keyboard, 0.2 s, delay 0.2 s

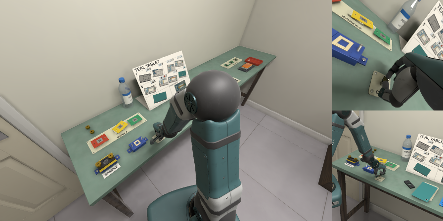R -47 673 460, -2 100 4, -40 -4 91, 3, tips 18 33 107, 19 58 109, 6 44 67. Base. Camera 693, 0 70 71, 100 0 0

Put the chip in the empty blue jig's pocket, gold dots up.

> a34 r12 s14 i1 q6 l1 x3 middle 0 1 -1
